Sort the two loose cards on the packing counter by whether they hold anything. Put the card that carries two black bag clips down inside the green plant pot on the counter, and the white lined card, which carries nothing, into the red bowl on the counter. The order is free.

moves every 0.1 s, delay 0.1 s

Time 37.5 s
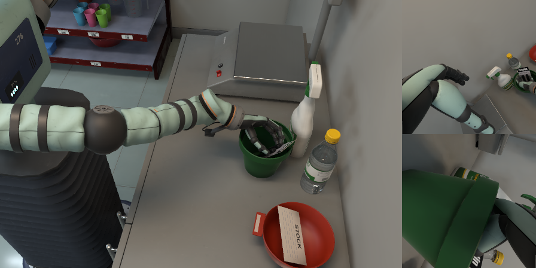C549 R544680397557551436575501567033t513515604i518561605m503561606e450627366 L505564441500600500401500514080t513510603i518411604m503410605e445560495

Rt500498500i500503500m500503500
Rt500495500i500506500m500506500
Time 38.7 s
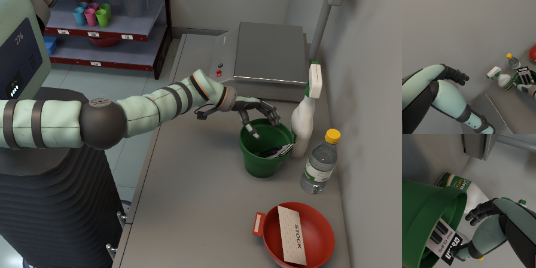C549 R539667404557551436574501567052t513507605i518571605m503572606e451620363 L505564441500600500401500514080t513510603i518411604m503410605e445560495

R493473506
R496482503
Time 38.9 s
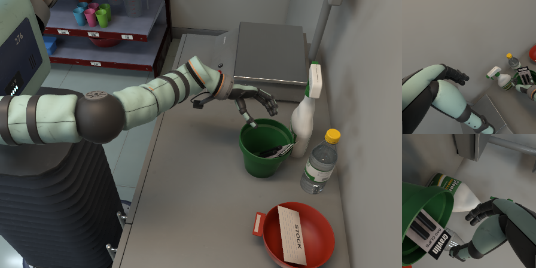C549 R537660406557551436574501567052t512507605i518572605m503572606e451615362 L505564441500600500401500514080t513510603i518411604m503410605e445560495

R497490500
hold
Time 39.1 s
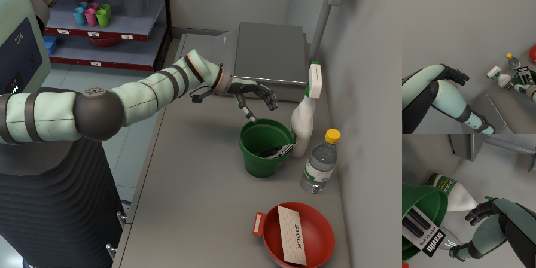C549 R536657407557551436575501567053t512506605i518572605m503572606e451613362 L505564441500600500401500514080t513510603i518411604m503410605e445560495

hold
hold
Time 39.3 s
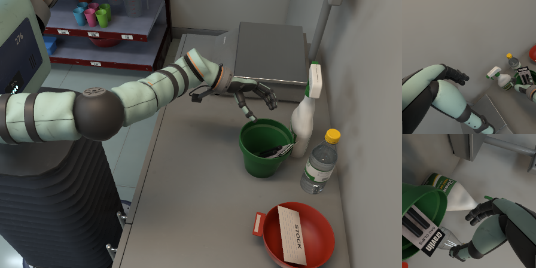C549 R536657407557551436575501567053t512506605i518572605m503572606e451612362 L505564441500600500401500514080t513510603i518411604m503410605e445560495

hold
hold
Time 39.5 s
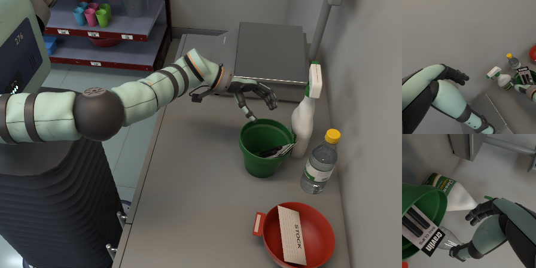C549 R536657407557551436575501567053t512506605i518572605m503572606e451612362 L505564441500600500401500514080t513510603i518411604m503410605e445560495

hold
hold
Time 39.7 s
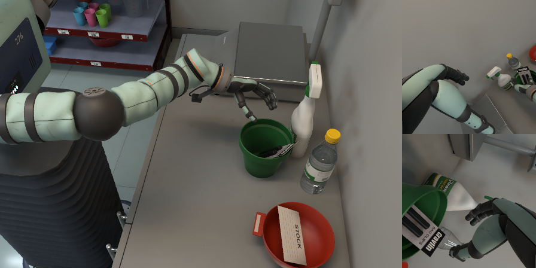C549 R536657407557551436575501567053t512506605i518572605m503572606e451612362 L505564441500600500401500514080t513510603i518411604m503410605e445560495

hold
hold
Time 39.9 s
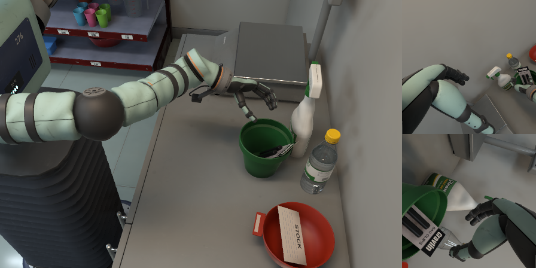C549 R536657407557551436575501567053t512506605i518572605m503572606e451612362 L505564441500600500401500514080t513510603i518411604m503410605e445560495

done
